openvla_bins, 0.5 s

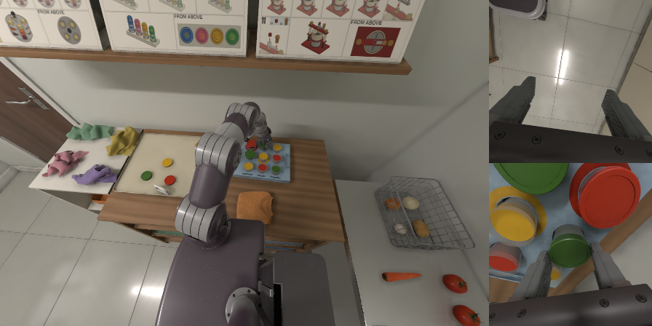R 117 -111 988, 25 38 89, -54 -71 45, 56. L -411 751 293, 0 54 84, -7 84 -54, 94. Base. Head -86 57. Camera 844, 0 -54 -84

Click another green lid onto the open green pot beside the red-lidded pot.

127 136 136 128 128 128 119 128 129 128 128 128 128 255 128 128 128 128 128
